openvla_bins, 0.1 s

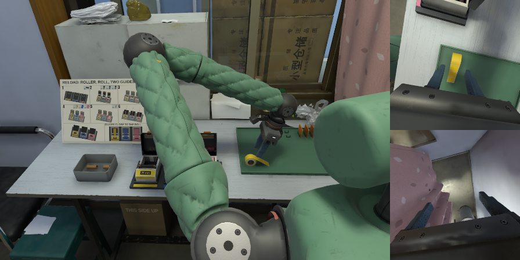R 861 -167 997, 4 83 55, 100 0 -7, 110. L 249 78 1028, -29 78 55, 7 -56 83, 47. Base. Camera 726, -4 -83 -56

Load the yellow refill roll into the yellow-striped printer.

128 128 128 128 128 128 255 126 133 132 129 128 129 109 128 128 128
